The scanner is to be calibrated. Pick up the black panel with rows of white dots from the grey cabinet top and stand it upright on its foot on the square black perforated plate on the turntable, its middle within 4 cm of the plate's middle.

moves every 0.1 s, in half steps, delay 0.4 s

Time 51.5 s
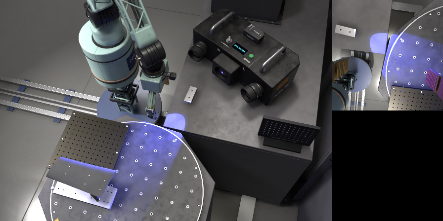C560 R464840454500600500472500404176e422671525

hold
R509500498
R524500496
R548500493
R571500491
R591502486
R604502484500500500491
R611502484
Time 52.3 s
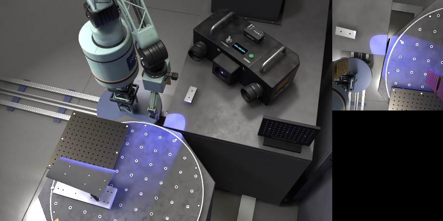C560 R467840454500600500472500404176e423671525

R615500483499500498489
R615500483
R613502484499498496484
R613500484
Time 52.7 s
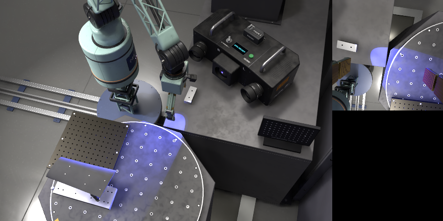C560 R487840451498600500471500404167e433675521

R613500482500500494481
R613502482
R613502482499500496481
R613500482
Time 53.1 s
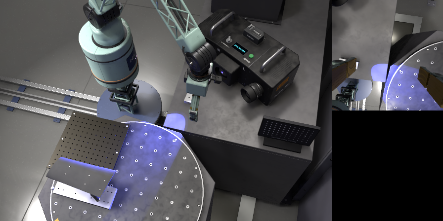C560 R510840448498600500472500404143e447682517

R613500482499498496483
R611502482
R613502484497498495489
R615502483497500495500
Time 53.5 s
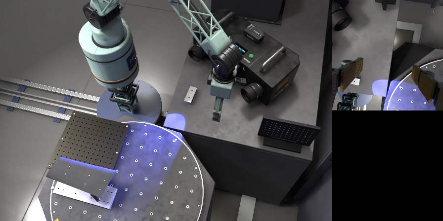C560 R534840445498600501472500404115e461690512

R615502483499500496495
R614502480
R613502482
R613502482
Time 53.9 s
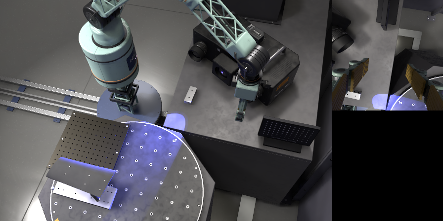C560 R557840441498600501473500404095e475701508

R613506482
R611514482497500495500
R609520483
R592528485
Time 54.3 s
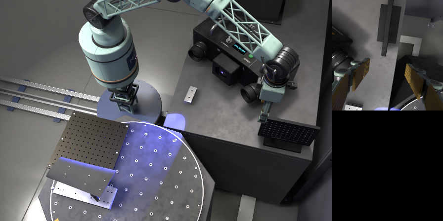C560 R581839438498600501472501404090e490716504

R572536487
R546536490
R525532493
R507522496
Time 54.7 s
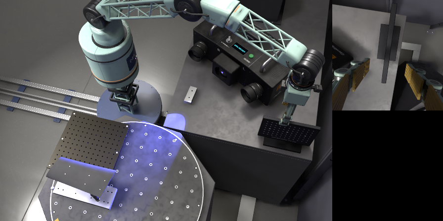C560 R603842435498600501472500404090e506738500

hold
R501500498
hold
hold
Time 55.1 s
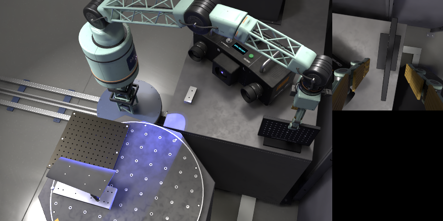C560 R611849434499600500472500404090e514753498

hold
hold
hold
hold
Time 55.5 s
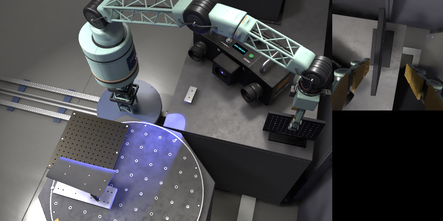C560 R612849433500600500472500404090e513752498

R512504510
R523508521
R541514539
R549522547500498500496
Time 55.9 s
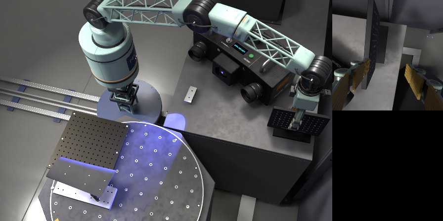C560 R611849433500600500472500404090e513752498

R548544545
R536564533500498500473
R520578518
R509582507501500498474
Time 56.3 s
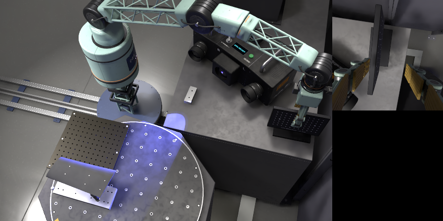C560 R617851439500600500472500404090e516755500

R500574500
R500562500501500498495
R500544500
R501528498
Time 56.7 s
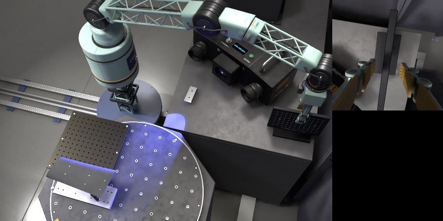C560 R624864445499600500474500404060e522764503

R498514499
hold
R500500500
R502498499498500499460
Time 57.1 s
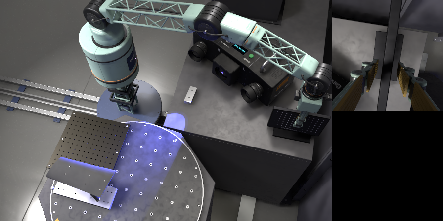C560 R624876445500600501474500404049e524768502

R501500498498500499460
R500500500500500500460
hold
R500500500500500500460
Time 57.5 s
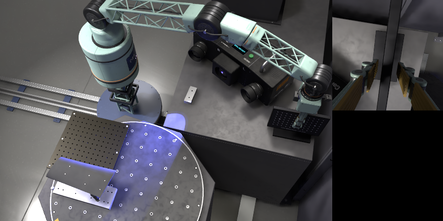C560 R624877445500600500474500404049e524768502

hold
hold
hold
hold
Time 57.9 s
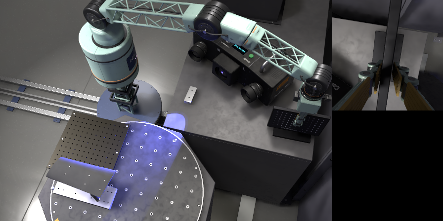C560 R624878445500600500474500404020e523768502

hold
R500486500
R500472500
R498446499
R494422498
R476408497
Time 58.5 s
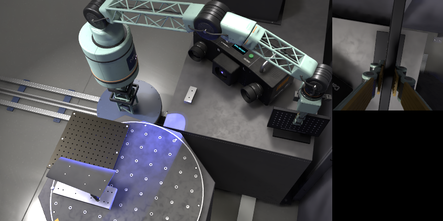C560 R624878445500600500474500404015e524768502

R455400498
R428408496
R410424495
R398454494
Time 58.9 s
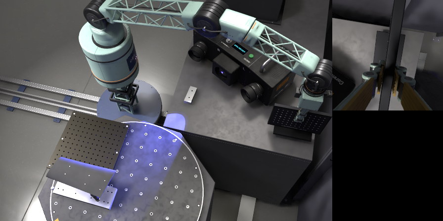C560 R623868445500600500474500404015e522764503

R391468496
R387478495
R385484494
R386488492
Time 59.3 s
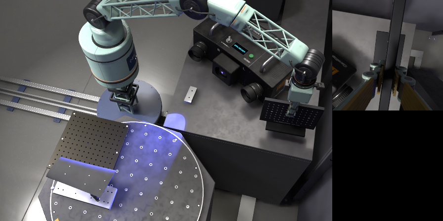C560 R608853444503600498474499404015e511740505

R388490493
R388490493
R386490492
R386490492
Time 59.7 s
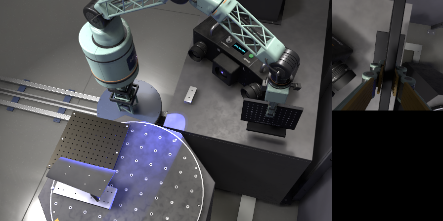C560 R584851442503600498474499404015e495721506

R386490492
R388490493
R388490493503502505500
R387492495
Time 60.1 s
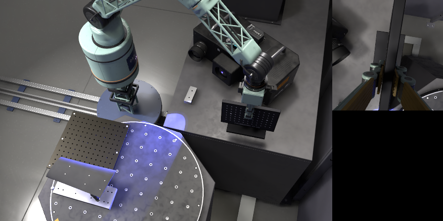C560 R561851441502600499474499404015e481708506

R386490492
R386490492
R386490492
R386492492
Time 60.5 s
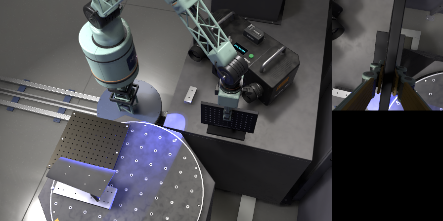C560 R537851439502600499473500404015e468698506

R388492493
R388492493
R388492493501502504500
R386492492
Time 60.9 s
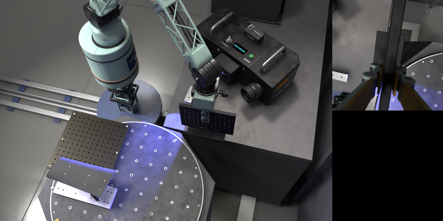C560 R513851438502600499473500404015e454690507

R388492493
R386490492
R386492492
R386492492
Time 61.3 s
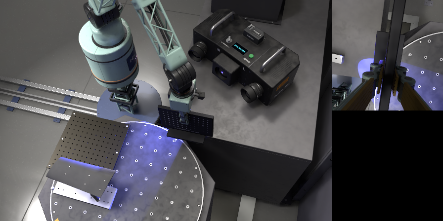C560 R490851436502600499472500404015e442685507

R388492493
R388492491
R388492491501502504500
R386492492
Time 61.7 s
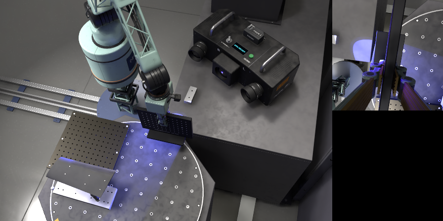C560 R466851435502600499473500404015e429680507

R386492492
R386492492
R388492491
R388492491
